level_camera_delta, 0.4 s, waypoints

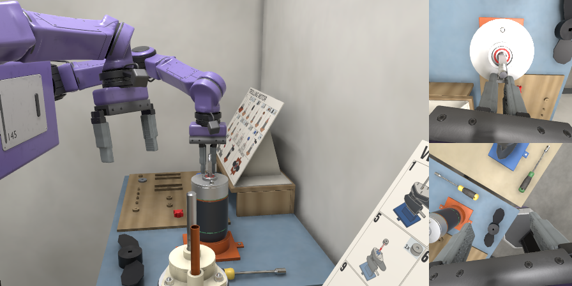R -163 200 686, 13 98 -12, -66 0 -75, 94. L -16 321 933, 0 100 0, -100 0 1, 15. Base. Camera 535, 0 26 97, 100 0 0

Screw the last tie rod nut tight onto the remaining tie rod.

R499500500 L492499495500382500500 B500500500
